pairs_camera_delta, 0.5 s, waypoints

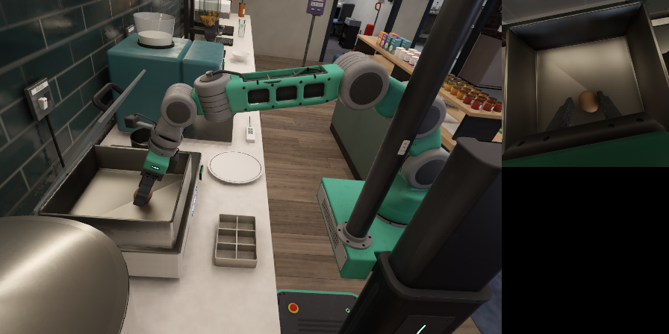R -271 63 737, -48 73 48, -10 -59 80, 54. Camera 1539, 12 -81 -57

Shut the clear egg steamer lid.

position x=+8 y=-12 z=-8 grip=+2
